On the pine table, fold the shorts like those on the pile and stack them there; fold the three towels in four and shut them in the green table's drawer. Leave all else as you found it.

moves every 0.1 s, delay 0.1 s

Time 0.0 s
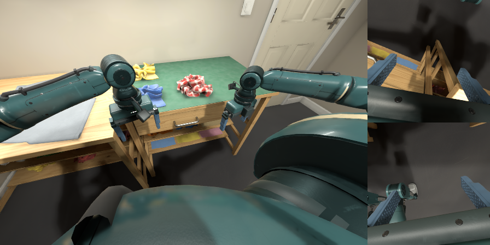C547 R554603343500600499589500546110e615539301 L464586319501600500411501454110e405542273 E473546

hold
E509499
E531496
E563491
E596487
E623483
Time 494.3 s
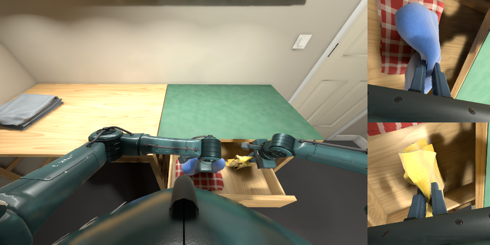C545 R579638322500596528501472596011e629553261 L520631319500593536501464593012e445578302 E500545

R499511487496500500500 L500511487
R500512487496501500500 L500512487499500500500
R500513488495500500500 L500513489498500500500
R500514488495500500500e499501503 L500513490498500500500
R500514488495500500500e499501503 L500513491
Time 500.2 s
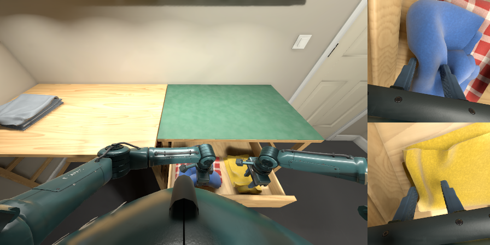C545 R579659305499600495501505600047e625560267 L520656308498600496501504600048e448587295 E500545

R500499496 L500500497
R500497496 L500498496
R500495495 L500495495
R500492495 L500491495
R500488496 L500488495
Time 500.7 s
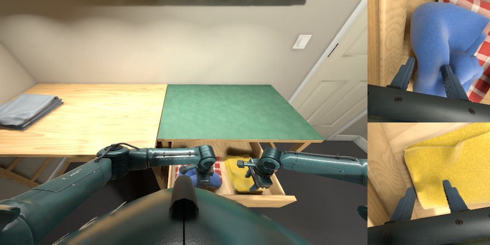C545 R579657303499600495501505600050e626559265 L520654305498600495501505600050e447587296 E500545

R499483497 L500483497
R499477498 L500477499
R500472501 L500472502e497487510
R500468504 L500469504
R501468506 L500468505
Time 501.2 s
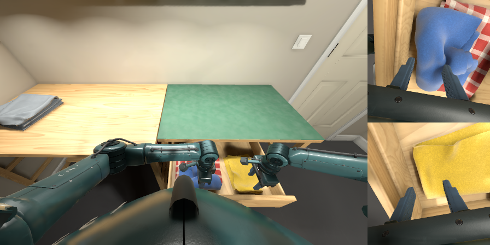C545 R579645302499600495501505600050e629553261 L520642305498600496501504600050e446582300 E500545

R501472506 L501471505
R500484503 L501483504
R500495501
hold
L500500500
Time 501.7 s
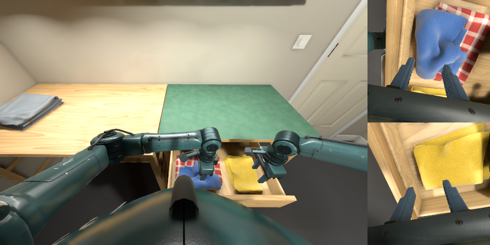C545 R579635304499600495501505600050e630551260 L520632306498600495501505600050e446579302 E500545

hold
hold
hold
R499501500
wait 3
R495501500 L497502499
R488502499 L494503499
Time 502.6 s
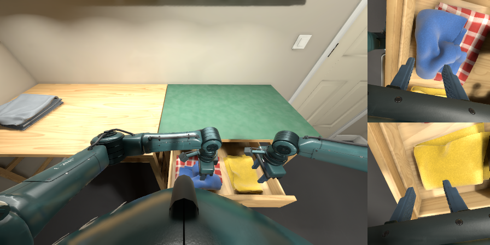C545 R578636304499600495501505600050e630551261 L520632306498600495501505600050e445579302 E500545

R481504499 L491505498501499499500
R476505499501500500497 L489507497501500499497
R474505499e490507519 L487507497501500500500
R473506499501500500500 L487507497501500500496
R473505500 L487507497
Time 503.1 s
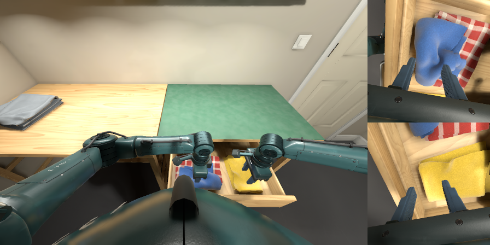C545 R565638304499600497501503600047e625555270 L514636305499600497501503600046e439581300 E500545

R474505499501500500500 L487507497501500500500
R474505499 L488507497
R474506499501500500497 L488507497
R474506499 L487507497501500499500
R474505499501500500500 L487507497501500499497
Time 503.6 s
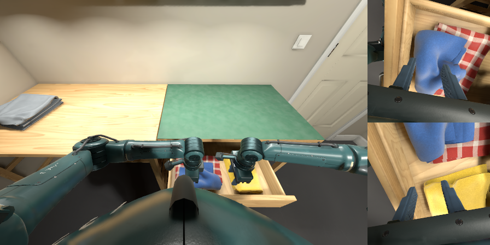C545 R551641303500600498501502600044e617562279 L507640303500600499501501600046e431582298 E500545

R474505499 L487507497
R475505499501500500500 L488507497501500500500
R481504499 L491506498
R489503500501500500500 L494503499
R495501500 L498501499
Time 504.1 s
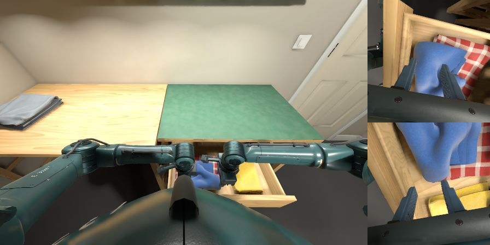C545 R539644303500600500501500600044e609567286 L501643302500600500501500600043e426583296 E500545

hold
hold
hold
R498500500 L498495501
R496501500499500500503 L495489501501500500500
R493501501 L491484502502500500500
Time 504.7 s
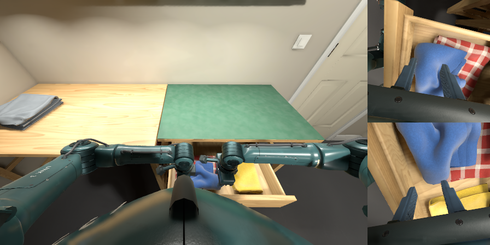C545 R538644302500600500501500600045e608567286 L500641302500600501501499600043e424583297 E500545

R491502501499500500500 L489480503502500500500
R491502501499500499500 L488479505502500500500
R491502501499500500505e491501507 L487480506502500500500
R491503501499500500500e491500507 L486480506503500500500
R491503501498500500500 L484480506503500501503
